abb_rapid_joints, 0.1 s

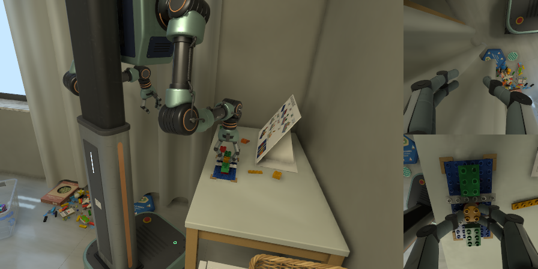R joints -23 11 113 10 -88 65, 295 -282 53, 2 0 -100, 49 -87 1, 22, tips 0 -20 145, 12 20 146, -12 18 146. L joints -30 8 130 0 -80 -1, 332 278 135, 34 9 -94, -94 13 -33, 43, tips 0 31 145, 12 -30 147, -12 -30 147. Torso joints 790. Base. Camera -508 -789 569, 71 58 -40, 65 -76 6
T_ROB_R: MoveAbsJ [-23.1,11.3,113.1,10.2,-88.3,64.9], vmax, fine, tool0;
T_ROB_R: g_MoveTo 21.7;
T_ROB_R: Set_thumb [0.0,-19.7,144.5];
T_ROB_R: Set_index [11.5,20.2,146.1];
T_ROB_R: Set_middle [-11.5,18.1,145.8];
T_ROB_L: MoveAbsJ [-30.0,7.9,130.1,0.0,-80.4,-1.3], vmax, fine, tool0;
T_ROB_L: g_MoveTo 43.4;
T_ROB_L: Set_thumb [0.0,31.0,145.3];
T_ROB_L: Set_index [11.5,-29.5,146.5];
T_ROB_L: Set_middle [-11.5,-29.6,146.5];
Set_torso [790.0];
Set_base [0.0,0.0,0.0];

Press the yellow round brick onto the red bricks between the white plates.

T_ROB_R: MoveAbsJ [-23.4,10.6,113.1,9.5,-88.1,64.6], vmax, fine, tool0;
T_ROB_R: g_MoveTo 6.9;
T_ROB_R: Set_thumb [0.0,3.0,133.7];
T_ROB_R: Set_index [11.5,0.2,138.2];
T_ROB_R: Set_middle [-11.5,1.7,139.5];
T_ROB_L: Set_thumb [0.0,30.6,145.2];
T_ROB_L: Set_index [11.5,-29.5,146.4];
T_ROB_L: Set_middle [-11.5,-29.6,146.4];
